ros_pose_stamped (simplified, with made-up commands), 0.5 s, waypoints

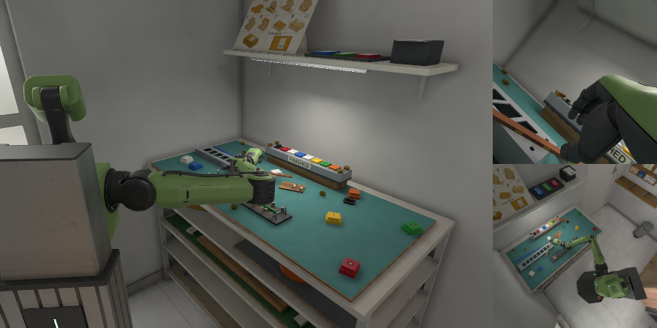R 560 -557 919, 57 -37 -74, 66 -33 68, 36, tips 15 22 125, 24 73 125, 6 73 125, -10 40 66. Base. Camera -734 -391 1483, 91 -9 -40, -9 -100 1
pose: {position: {x: 0.5602, y: -0.5573, z: 0.9189}, orientation: {x: 0.799, y: 0.479, z: 0.159, w: 0.327}}
gripper: {position: 0.0361}
thumb: {thumb_x: 0.0145, thumb_y: 0.0215, thumb_z: 0.1247}
index: {index_x: 0.0236, index_y: 0.0725, index_z: 0.1251}
middle: {middle_x: 0.0062, middle_y: 0.0727, middle_z: 0.1251}
ring: {ring_x: -0.0101, ring_y: 0.0404, ring_z: 0.0658}
base: {forward: 0.0000, left: 0.0000, turn_left: 0.000}

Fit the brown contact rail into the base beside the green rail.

pose: {position: {x: 0.5796, y: -0.5822, z: 0.9011}, orientation: {x: 0.768, y: 0.515, z: 0.214, w: 0.315}}
thumb: {thumb_x: 0.0145, thumb_y: 0.0216, thumb_z: 0.1247}
index: {index_x: 0.0235, index_y: 0.0726, index_z: 0.1251}
middle: {middle_x: 0.0062, middle_y: 0.0719, middle_z: 0.1250}
ring: {ring_x: -0.0100, ring_y: 0.0405, ring_z: 0.0652}
base: {forward: 0.0002, left: 0.0000, turn_left: 0.000}
